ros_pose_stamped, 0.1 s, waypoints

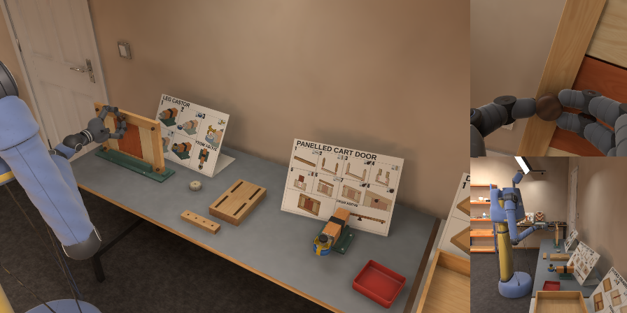R 640 99 263, 99 15 0, 4 -25 -97, 23, tips 0 -25 159, 15 21 160, -15 20 160. Base. Camera -213 -1374 1101, 62 57 -54, 67 -74 -2
pose: {position: {x: 0.6399, y: 0.0991, z: 0.2629}, orientation: {x: -0.591, y: 0.388, z: -0.525, w: 0.474}}
gripper: {position: 0.0232}
thumb: {thumb_x: 0.0000, thumb_y: -0.0252, thumb_z: 0.1589}
index: {index_x: 0.0152, index_y: 0.0208, index_z: 0.1599}
middle: {middle_x: -0.0152, middle_y: 0.0201, middle_z: 0.1599}
base: {forward: 0.0000, left: 0.0000, turn_left: 0.000}

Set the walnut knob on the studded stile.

pose: {position: {x: 0.6400, y: 0.0989, z: 0.2624}, orientation: {x: -0.575, y: 0.413, z: -0.504, w: 0.495}}
gripper: {position: 0.0082}
thumb: {thumb_x: 0.0000, thumb_y: -0.0206, thumb_z: 0.1570}
index: {index_x: 0.0152, index_y: 0.0142, index_z: 0.1570}
middle: {middle_x: -0.0152, middle_y: 0.0156, middle_z: 0.1580}
base: {forward: 0.0002, left: 0.0007, turn_left: -0.001}
